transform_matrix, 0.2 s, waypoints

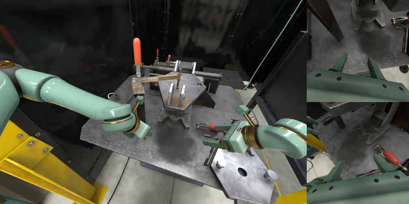R 494 -122 160, 34 60 -72, 86 -50 0, 90. L 447 151 147, 48 -14 -86, -35 -94 -4, 60. Base. Head 17 41. Camera 174 25 564, 72 22 -66, 30 -95 0
right matrix: 0.365 0.865 0.344 0.494 0.626 -0.502 0.597 -0.122 0.689 -0.002 -0.725 0.160; gripper: 0.090
left matrix: 0.805 -0.345 0.482 0.447 -0.317 -0.938 -0.142 0.151 0.501 -0.039 -0.865 0.147; gripper: 0.060
base: 0.000 0.000 0.000
head: 0.301 0.719

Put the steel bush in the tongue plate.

right matrix: 0.374 0.865 0.335 0.502 0.633 -0.502 0.590 -0.180 0.678 -0.009 -0.735 0.157; gripper: 0.095
left matrix: 0.858 -0.139 0.494 0.463 -0.160 -0.987 0.001 0.207 0.487 -0.080 -0.870 0.129
head: 0.299 0.720
